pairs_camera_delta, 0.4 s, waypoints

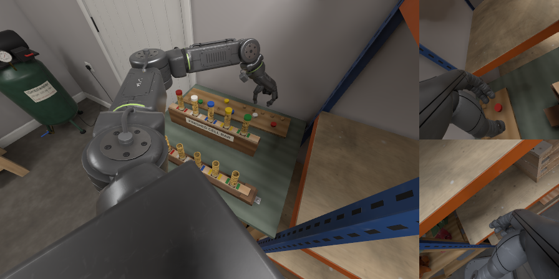R 367 465 261, -63 -20 75, 74 15 66, 81, tips 13 -10 103, 18 89 104, 3 90 105, -11 90 102, -24 88 86. L 206 -146 620, 0 62 79, -98 -16 12, 36, tips 12 -15 105, 20 -63 105, 5 -63 105, -8 -34 56, -18 -33 50. Base. Head 53 53. Camera 595, 0 -61 -80

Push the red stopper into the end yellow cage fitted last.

R: position x=+0 y=+1 z=+0 rotation rx=+0.1 ry=+0.0 rz=+0.0 | L: position x=+106 y=+46 z=+114 rotation rx=+0.6 ry=-3.0 rz=-4.3 grip=-1 thumb thumb_x=+0 thumb_y=-1 thumb_z=-1 index index_x=+0 index_y=+0 index_z=+0 middle middle_x=+0 middle_y=+0 middle_z=+0 ring ring_x=+0 ring_y=+0 ring_z=+0 little little_x=+1 little_y=+0 little_z=+0 | base forward=+0 left=+0 turn_left=+0.0
